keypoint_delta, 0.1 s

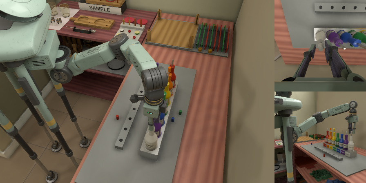R 35 728 487, 0 100 0, 31 0 95, 29. Base. Camera 981, -3 74 67, 100 4 0

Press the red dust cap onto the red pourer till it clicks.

R500500500499501496501501504 B500500500
